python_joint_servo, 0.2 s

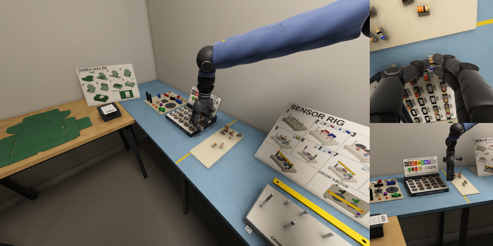R joints 120 18 -115 107 -67 24 53, 700 8 83, -2 1 -100, -57 82 2, 4, tips 0 -14 176, 15 11 178, -15 14 178. Torso joints 532. Camera 141 10 540, 77 13 -62, 16 -99 0
arm.servo_j([2.092, 0.318, -2.009, 1.874, -1.166, 0.413, 0.923])
arm.gripper.move(0.004)
arm.move_thumb(0.000, -0.014, 0.176)
arm.move_index(0.015, 0.011, 0.178)
arm.move_middle(-0.015, 0.014, 0.178)
torso.move(0.532)

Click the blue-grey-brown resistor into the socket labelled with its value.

arm.servo_j([2.079, 0.226, -2.029, 1.727, -1.150, 0.461, 0.763])
arm.gripper.move(0.000)
arm.move_thumb(0.000, 0.002, 0.169)
arm.move_index(0.015, -0.003, 0.172)
arm.move_middle(-0.015, 0.001, 0.173)
torso.move(0.533)
